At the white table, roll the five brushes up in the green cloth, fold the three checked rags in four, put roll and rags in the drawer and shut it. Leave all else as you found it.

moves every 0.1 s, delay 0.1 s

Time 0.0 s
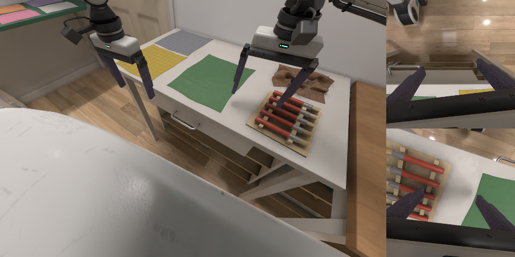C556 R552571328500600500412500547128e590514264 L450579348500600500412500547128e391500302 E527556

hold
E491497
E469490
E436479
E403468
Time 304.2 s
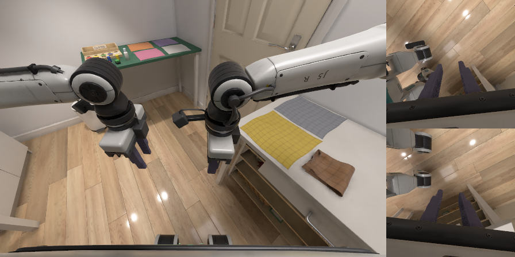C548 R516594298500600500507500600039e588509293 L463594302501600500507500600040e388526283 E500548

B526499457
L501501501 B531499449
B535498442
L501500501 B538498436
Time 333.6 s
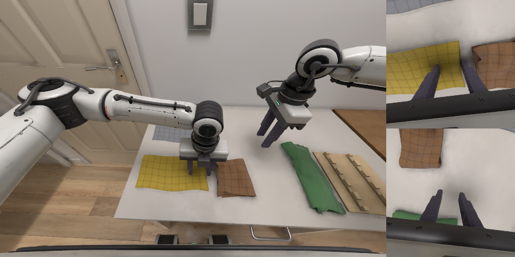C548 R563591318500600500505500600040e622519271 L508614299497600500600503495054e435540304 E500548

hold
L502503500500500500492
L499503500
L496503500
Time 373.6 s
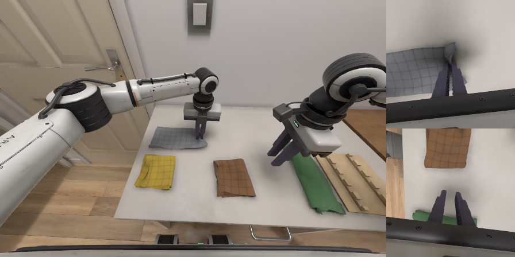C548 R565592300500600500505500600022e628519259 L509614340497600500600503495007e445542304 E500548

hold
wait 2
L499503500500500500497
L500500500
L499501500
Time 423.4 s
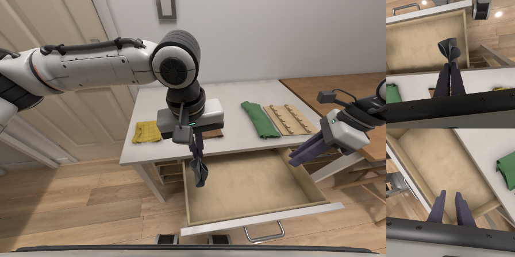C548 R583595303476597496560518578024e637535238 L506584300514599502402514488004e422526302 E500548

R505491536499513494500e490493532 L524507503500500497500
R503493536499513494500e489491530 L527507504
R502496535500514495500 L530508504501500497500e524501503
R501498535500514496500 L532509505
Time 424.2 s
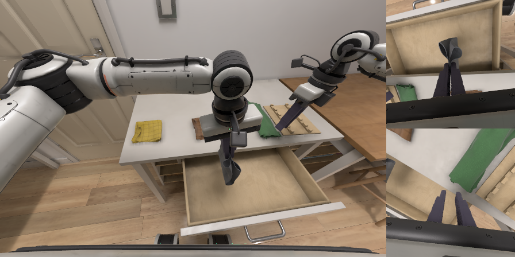C548 R586590334489599500588510546024e627530266 L532591304520598502403520489004e442529304 E500548

R500499534500514496500 L533510504
R500499534500513496500e478493524 L533509505501500497500
R500499533500513497500 L532510505
R499499532500512497500 L530511504501500497500
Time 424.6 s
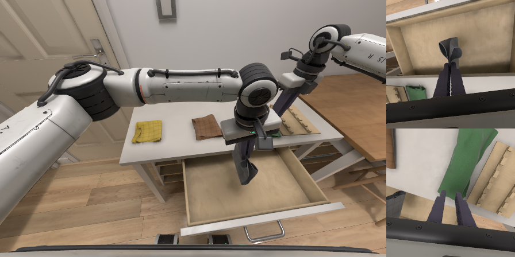C548 R586590349495600500596505526024e617529278 L546596305523597503403523489004e454533303 E500548

R500501526500510497500 L524512503
R500502519501507497500 L519512503501500498500
R500503513501504498500 L514514502500500498500
R500504509501503500500 L509515501
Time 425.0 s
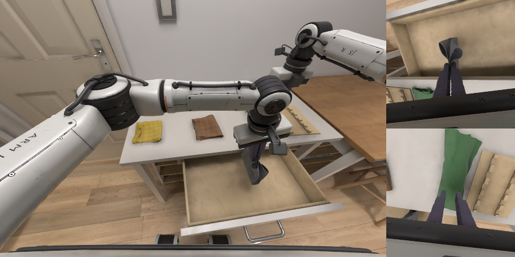C548 R586591359499600500599501513024e607528287 L556602307526597503404526489004e463537301 E500548

R500505507 L506516502
R499505506500501500500 L506516501501500499500
R498505505 L506516500
R499505505 L505514501
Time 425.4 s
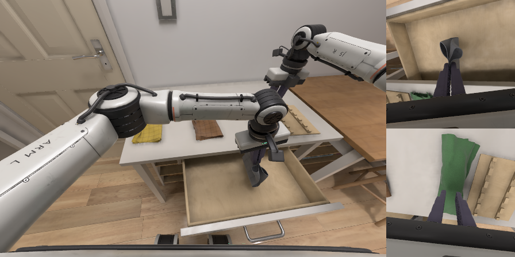C548 R586593363498600500599502510024e604529289 L559609307527596503404527489004e466541300 E500548

R500505504500501500500 L504512500
R500504503 L504509500500500499500
L502505500
L501502500e501499500
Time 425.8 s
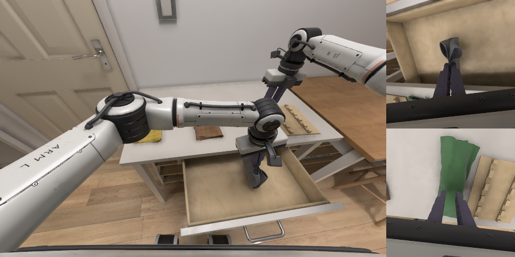C548 R585595364498600500600502509024e601530291 L561614307527596503405528489004e468544299 E500548

Le501497500
hold
hold
hold
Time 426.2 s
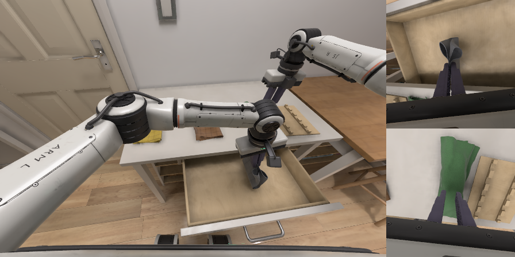C548 R585595364498600500600502510024e601530291 L561615307527596504405528489004e468544299 E500548

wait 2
L500501501
L500504501
L500507500500500499500
L500509499500500498500
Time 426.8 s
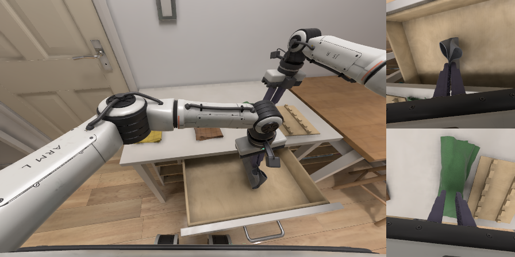C548 R585595364498600500600502510024e602530291 L561616307528596503405528489004e468545299 E500548

L499511500500500498500
L497511500500500497500
L494509500500500497500
L492508501501500496500
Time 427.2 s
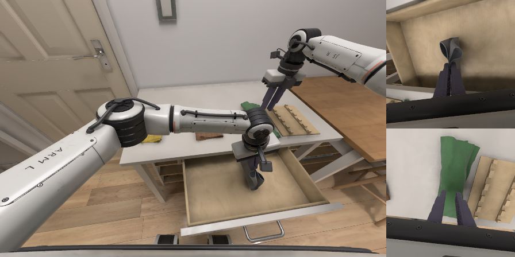C548 R585595364498600500600502510024e601530291 L560620307531595504406531489004e466548299 E500548

L492509500501500496500
L491509499500500496500
L489509499500500497500
L488509500500500497500e482504503
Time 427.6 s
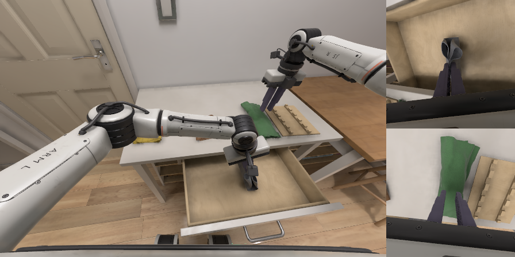C548 R585595364498600500600502510024e602530291 L556624307536593504408537489004e458551301 E500548

L488509500500500496500
L487509500501500496500
L487509500501500496500
L487509500500500497500
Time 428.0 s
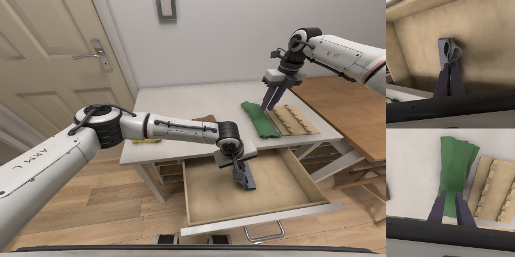C548 R585595364498600500600502510024e602530291 L551628307542591505410542489004e450553302 E500548

L488509500500501497500
L488509500500501496500
L488509500500500496500
L489510500501500496500
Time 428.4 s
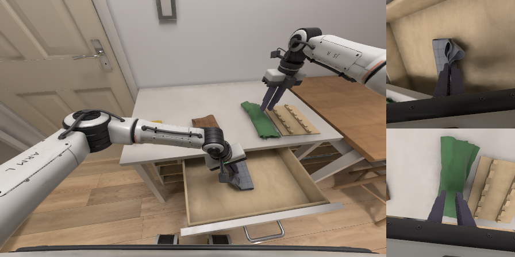C548 R585595364498600500600502510024e602530291 L545632307546588505412547489004e442557301 E500548

L489510499501500496500
L489510500501500496500
L490509500500500497500e485505497
L491508500500500497500e488503498
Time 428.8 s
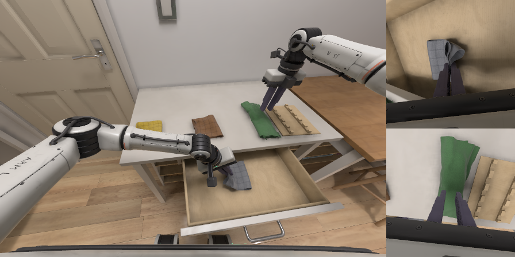C548 R585595364498600500600502510024e602530291 L541636307551586506415552490004e434561300 E500548

L493506500
L496504499500500498500
L498502500
L499501500
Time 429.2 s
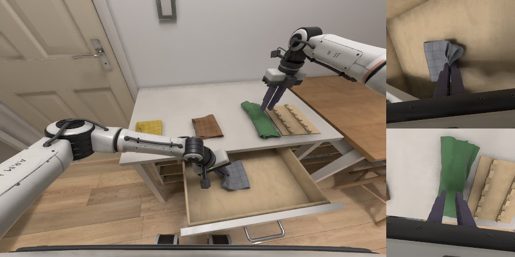C548 R585594364498600500600502510024e601529291 L538638307554584506417555490004e429562299 E500548

hold
hold
L500500500500500500518
hold
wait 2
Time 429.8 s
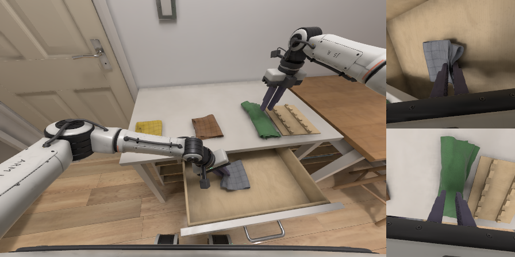C548 R585594364498600500600502510024e601529291 L538638307554584506417554490022e429562299 E500548

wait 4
R500500500500500500540
R500500500501500500540 L498500500500500501500
R500501501501500499540 L495499499500500502500
R501501501500500499540 L492498499500500503500
R500501500500499499539 L490498498500500504500
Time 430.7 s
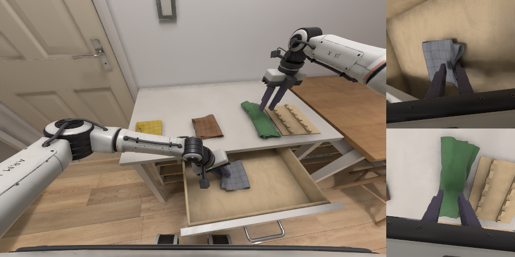C548 R585594364499600501600501510047e602530290 L537638307553585506416553490022e429561299 E500548

R500501500 L488498498500500505500
R500501500500499500500 L487497498499500506500
R500501501500499500500 L487494498499500506500
R500501501 L488489498499500507500
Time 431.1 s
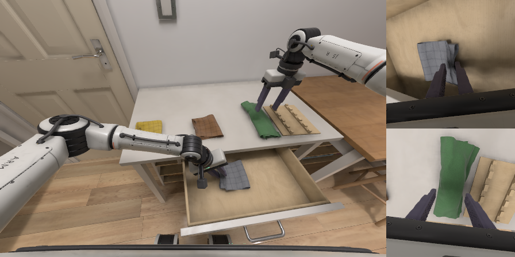C548 R585595364500600500599500511082e602530291 L532637306547588506412547490022e428559300 E500548

R500502501 L489484498499500509500
L490480496499501509500
R500502500 L489478497499502509500e508476506
R500502500 L490475498500504509500
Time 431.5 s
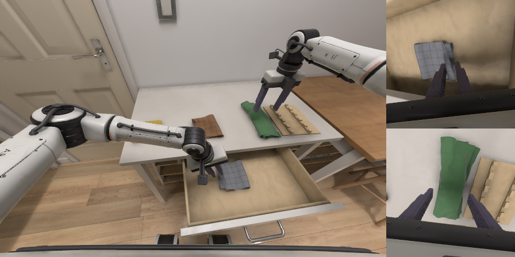C548 R585596365500600500599500511086e601530291 L526629305534594504407535490022e430549302 E500548

R500503501 L490472498501507509500
L489471498501509508500
R500502500 L489470498501510507500
R500502500 L489470499501511507500
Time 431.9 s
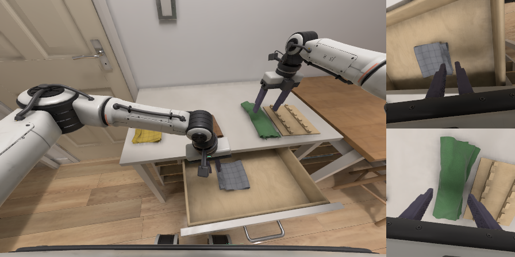C548 R585597365500600501599500511086e601531291 L522619304524597503403524499022e431541304 E500548

R500502500 L488473501501511507500
R499502500 L486479506501512506500
R499502500 L484486511501514504500
L481492516501516503500
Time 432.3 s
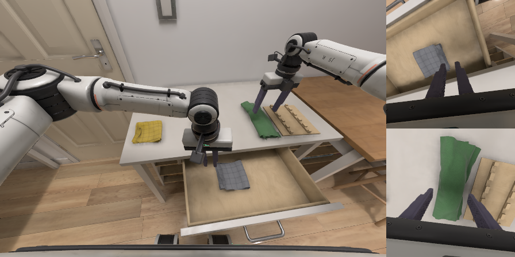C548 R585598365500600501599500511086e601531291 L516607305515599502402514517022e432533304 E500548

R500501501 L480496519501517503500e488496498
L480498521501518502500e489497498
R500502500 L479499521501518502500e486497497
L479499521501518502500
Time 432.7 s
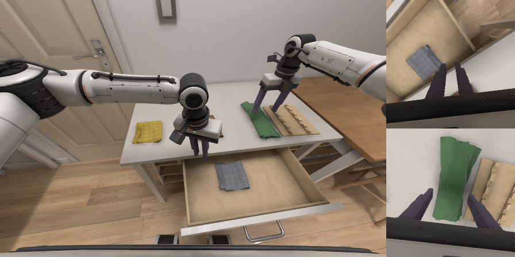C548 R585599365500600501599500511086e601532291 L507605314511599500411510544022e425532303 E500548

R500501500 L479498521502518502500
L479498521502518502500
R500501500 L479498521501518502500
R500502501 L480498520501518502500
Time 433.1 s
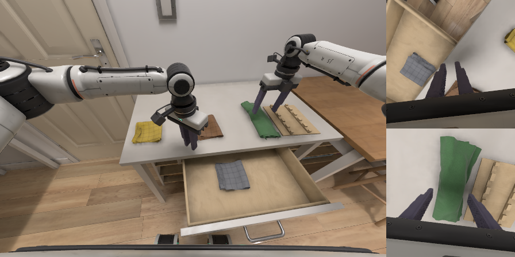C548 R585599365500600501599500511086e601531291 L499604323508600499424507565022e421531302 E500548

L479498520501518503500
R500501500 L479498521502518503500
R500501500 L479498521502518502500
R500502500 L479498521501518502500
